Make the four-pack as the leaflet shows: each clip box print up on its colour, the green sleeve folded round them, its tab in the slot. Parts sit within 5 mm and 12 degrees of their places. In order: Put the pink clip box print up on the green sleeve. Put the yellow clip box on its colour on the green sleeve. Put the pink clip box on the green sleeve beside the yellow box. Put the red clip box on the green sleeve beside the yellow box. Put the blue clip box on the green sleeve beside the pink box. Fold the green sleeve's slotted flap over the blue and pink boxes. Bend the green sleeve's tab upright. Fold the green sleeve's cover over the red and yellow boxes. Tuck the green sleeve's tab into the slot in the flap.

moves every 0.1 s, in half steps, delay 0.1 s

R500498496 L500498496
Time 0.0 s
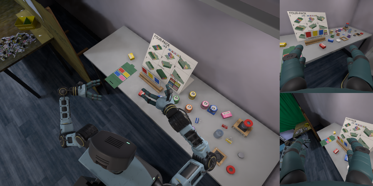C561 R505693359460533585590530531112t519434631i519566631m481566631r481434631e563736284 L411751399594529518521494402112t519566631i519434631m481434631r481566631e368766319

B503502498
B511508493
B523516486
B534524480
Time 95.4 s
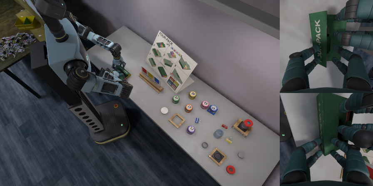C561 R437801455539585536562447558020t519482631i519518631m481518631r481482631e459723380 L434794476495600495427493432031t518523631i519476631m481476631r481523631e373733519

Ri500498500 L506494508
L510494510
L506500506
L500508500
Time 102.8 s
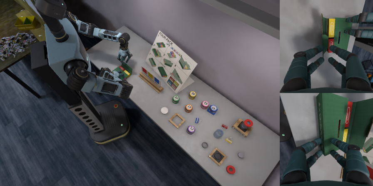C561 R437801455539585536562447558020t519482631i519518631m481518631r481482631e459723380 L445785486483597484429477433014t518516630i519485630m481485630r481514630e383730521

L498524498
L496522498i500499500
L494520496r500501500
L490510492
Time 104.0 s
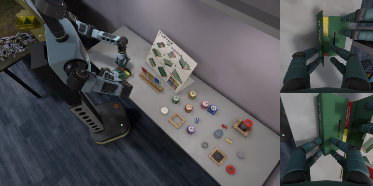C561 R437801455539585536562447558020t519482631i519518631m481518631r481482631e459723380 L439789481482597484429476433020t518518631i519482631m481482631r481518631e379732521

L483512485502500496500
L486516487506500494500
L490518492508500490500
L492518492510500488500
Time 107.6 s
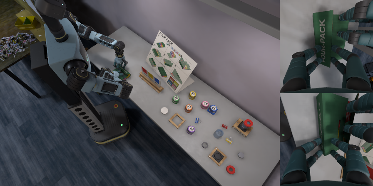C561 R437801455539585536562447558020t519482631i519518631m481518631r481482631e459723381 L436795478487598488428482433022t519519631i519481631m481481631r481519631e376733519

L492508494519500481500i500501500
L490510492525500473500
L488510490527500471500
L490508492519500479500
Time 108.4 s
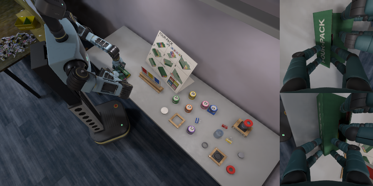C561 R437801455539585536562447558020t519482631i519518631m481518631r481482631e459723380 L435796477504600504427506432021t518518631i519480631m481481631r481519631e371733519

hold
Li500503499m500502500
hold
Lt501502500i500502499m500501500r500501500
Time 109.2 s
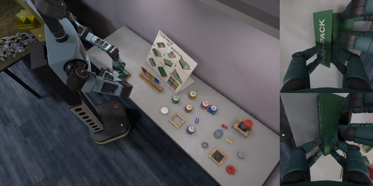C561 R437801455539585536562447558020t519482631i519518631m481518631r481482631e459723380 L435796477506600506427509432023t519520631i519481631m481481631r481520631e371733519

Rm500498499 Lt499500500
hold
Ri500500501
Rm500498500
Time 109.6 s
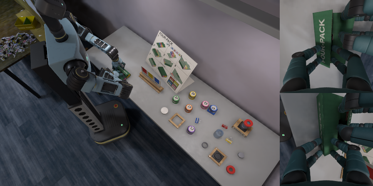C561 R437801455539585536562447558020t519482631i519518631m481518631r481482631e459723380 L435797477508599507427510432024t518520631i519481631m481480631r481520631e370733519

Li500501499
L498504498500500500500
Li500501500
hold
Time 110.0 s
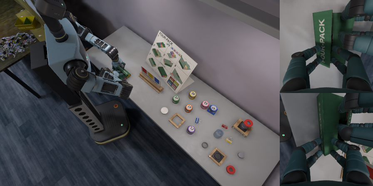C561 R437801455539585536562447558020t519482631i519518631m481518631r481482631e459723380 L435797477508599507427510432024t518520631i519480631m481480631r481520631e370733519

hold
hold
hold
L500504500498500502500
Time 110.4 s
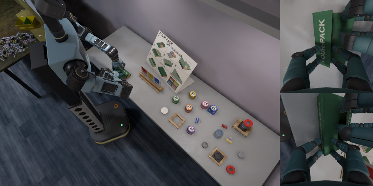C561 R437801455539585536562447558020t519482631i519518631m481518631r481482631e459723380 L435797476508599507428511432024t518520631i519480631m481480631r481520631e370734519

L500506500496500504500
Rm500499500 L500506500494500506500
Ri500499500 L500508500494500508500
Lt501499501i500500501
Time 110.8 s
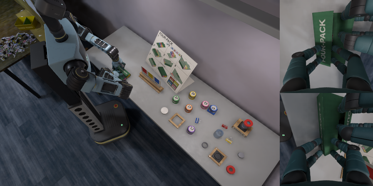C561 R437801455539585536562447558020t519482631i519518631m481518631r481482631e459723380 L435797477506600505427508432024t518521631i519481631m481480631r481520631e370733519

hold
Lt501498500
Li500499501
Lt500498499m500499501
hold
Ri500499499
hold
Lt499498499
R502504500
Rm500498500 Li500499501
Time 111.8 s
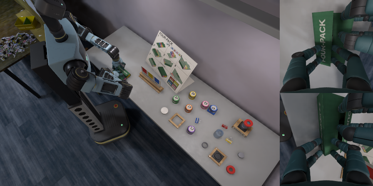C561 R437801455539585536562447558020t519482631i519518631m481518631r481482631e459723381 L435797477505600504427506432023t518520631i519481631m481480631r481520631e371733519

R502504502i500499500
R504504502 Lm500500501
hold
hold
Rm500499500 Lm500500501
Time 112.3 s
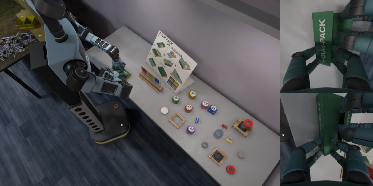C561 R437801455539585536562447558020t519482631i519518631m481518631r481482631e459723381 L435797477504600504427506432023t518520631i519480631m481480631r481520631e371733519

Lt501498500
hold
Li500499501
hold
Ri500499501
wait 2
L500506500
R504506502m500500501 L500504502
Lt499498499
hold
Ri500499500 Lm500501500
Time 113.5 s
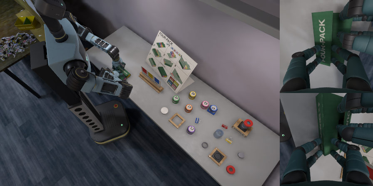C561 R437801455539585536562447558020t519481631i519518631m481518631r481482631e459723381 L435797477504600504427506432023t519519631i519480631m481480632r481520631e371733519

Lt500499500
hold
Rm500499500
Rt500501500
Rm500500499
hold
L500508500498500502500
Ri500499500
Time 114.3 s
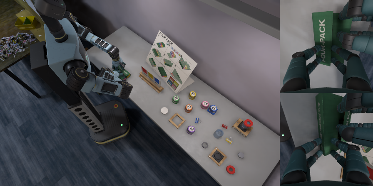C561 R437801455539585536562447558020t519482631i519518631m481518631r481482631e459723381 L435797477504600504427506432023t518520631i519480631m481480631r481520631e371733519

hold
Rm500499500
Lm500501499
Rr500500501 Lt501499499
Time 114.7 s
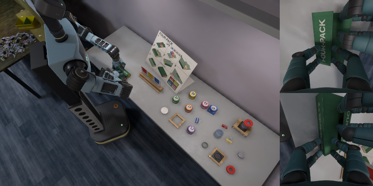C561 R437801455539585536562447558020t519482631i519518631m481518631r481482631e459723381 L435797477504600504427505432023t518520631i519480631m481480631r481520631e371733519

Rm500499501 Lr500499499
Ri500499500 Lm500501500
hold
Lt499500500i500497500m500499500r500501499
Rm500499500 L500506500494500508500i500496501r500501500
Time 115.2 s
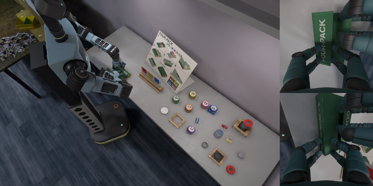C561 R437801455539585536562447558020t519482631i519518631m481518631r481482632e459723381 L435797477504600503427505432024t519520631i519480631m481480631r481520631e371733519

L500504502487500514500m500498500r500501500
Rr500500499 L504500504479500523500t500501500i500496501
L506500506473500531500t501500500i500499500m500499500
L508500508467500537500t500497499i500505499m500505499r500495499
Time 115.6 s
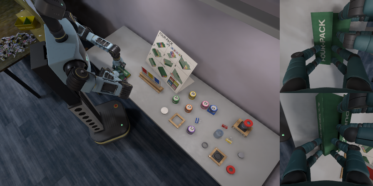C561 R437801455539585536562447558020t519482631i519518631m481518631r481482632e459723381 L435797477499600498427498432025t518520631i519479631m481479630r481521631e372733519

L510500508467500537500t500493498i500511497m500510497r500489497
L508502508475500527500t500488496i500517494m500517494r500482494
Ri500499500 L506502504488500512500t500486495i500521491m500521492r500479491
L502500502504500496500t500504502i500493503m500494503r500506502
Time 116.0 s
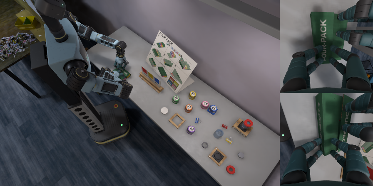C561 R437801455539585536562447558020t519482631i519518631m481518631r481481631e459723381 L436796478480596482430473434010t519514629i519488628m481488628r481512628e377733518

L500498502517500483500t500510504m500487506r500512505
L500498500523500477500t500510504m500488505e484494511
L500500500523500475500t500506502m500491503
L500500498517500481500t500502501i500495502m500493502
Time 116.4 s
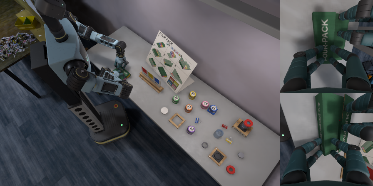C561 R437801455539585536562447558020t519482631i519519631m481518631r481481631e459723381 L436796478485598486429480433017t519518631i519485630m481486630r481516630e376733519

Li500499500m500498500
Lr500501500
Ri500498500
Lm500501500
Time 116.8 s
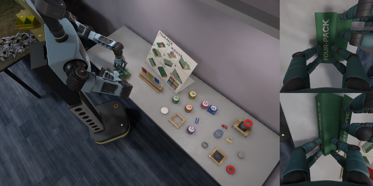C561 R437801455539585536562447558020t519482631i519519631m481518631r481481631e459723381 L436796478493600493427490432021t519519631i519481631m481481631r481518631e375732520

hold
hold
L500504500508500492500
R500504498 L500506500513500486500
L500508500517498483500
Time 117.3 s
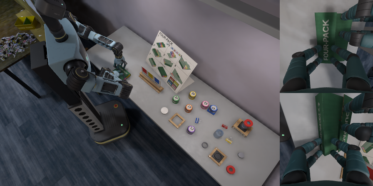C561 R437801455539585536562447558020t519482631i519519631m481518631r481481631e459723381 L437796479495600495427493432021t518519631i519482631m481481631r481518631e374732520

L500508498517498483500
Rm500498500 L498506498513500486500
Ri500497499 L498504498508500490500t500499499
hold
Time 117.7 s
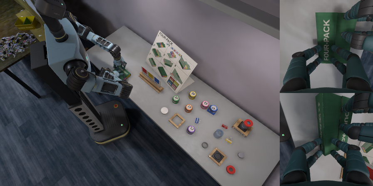C561 R437801455539585536562447558021t519482631i519519631m481519631r481481631e459723381 L437797479504600503427504432022t518520631i519482631m481481631r481519631e372733520

hold
hold
hold
Rm500498499 L500502500500500502500m500502499
L500498500496500506500t500497499i500505499m500507498r500495499
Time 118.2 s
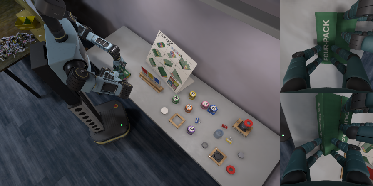C561 R437801455539585536562447558020t519482631i519519631m481519631r481481631e459723381 L437797478505600504427506432021t518519631i519482631m481481631r481518630e372733520

L500490500492500510500t500494498i500510497m500511496r500490497
L500484500487500514500
L500484500t500502501i500496501m500495501r500504501
hold
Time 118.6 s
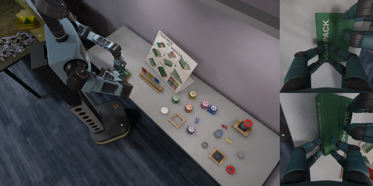C561 R437801455539585536562447558020t519482631i519518631m481518631r481481631e459723381 L437795478499600499427499432008t518514629i519489628m481491628r481510628e373733520

Rm500497500 Lm500491503
Ri500497500 Lt500502501
Lm500498501
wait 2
R487478485498500510500t501487500i500510500m500511500r500488500 L498470506500506494500t500512500i500488500m500488500r500512500
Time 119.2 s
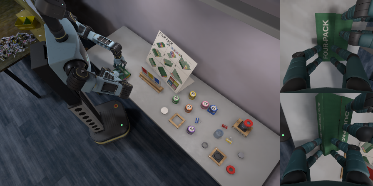C561 R437801455539585536562447558020t519482631i519518631m481518631r481481631e459723381 L437795479498600498427497432021t518519631i519481631m481481631r481518631e373732520

R473452473493498522500t501472499i500526499m500526499r500476500 L497442518503512486500t500524500i500476500m500476500r500524500
R463424463491496536500t500474499i500528499m500528499e541460462 L497420536505524472500r500523500
R459412460486494544500t499486499i500518499m500518499 L496414548509534462500
R461416465488494546500t499497500i500507500m500506500 L496422550512536460500i500493500
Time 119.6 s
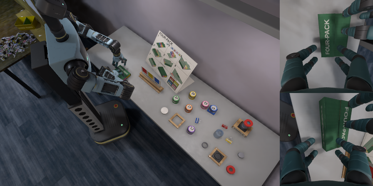C561 R434795452530589534566455559060t519460631i519536631m481537631r481464631e462720377 L437788481504600499423502436057t518538632i519464631m481464632r481536631e371730524

R467428471488494540500i500501500r500497500 L496436542511534464500
R479452479493496526500 L499458528509522476500
hold
hold
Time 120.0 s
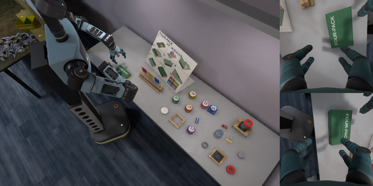C561 R429784447509595529572474564071t518457631i519543631m481543631r481458631e467714371 L437777489524597502416522451069t518542631i519458631m481458631r481543631e363720534

hold
L498498498
hold
hold
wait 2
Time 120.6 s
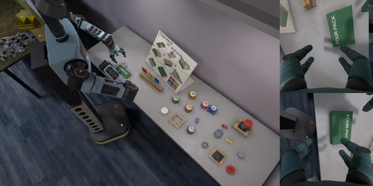C561 R428782447507596528573476564070t518457631i519543631m481543631r481457631e468713371 L437776489526597502415524453069t518542631i519457631m481458631r481543631e363719535

R498502498
hold
hold
hold
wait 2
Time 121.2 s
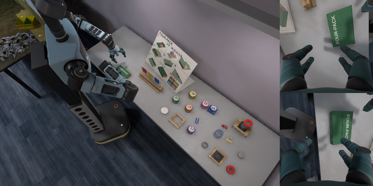C561 R428783447507596528573476564070t518457631i519543631m481543631r481457631e467713371 L437776489525597502415524453069t518542631i519457631m481458631r481543631e363719535

hold
hold
hold
hold
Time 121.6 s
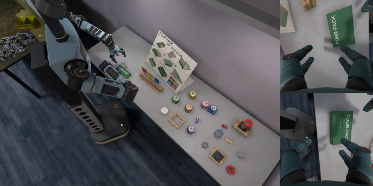C561 R428783447507596528573476564070t518457631i519543631m481543631r481457631e467713371 L437776489525597502415524453069t518542631i519457631m481458631r481543631e363719535

hold
hold
hold
hold
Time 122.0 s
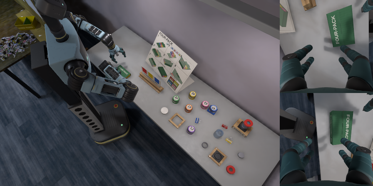C561 R428783447507596528573476564070t518457631i519543631m481543631r481457631e467713371 L437776489525597502415524453069t518542631i519457631m481458631r481543631e363719535

done
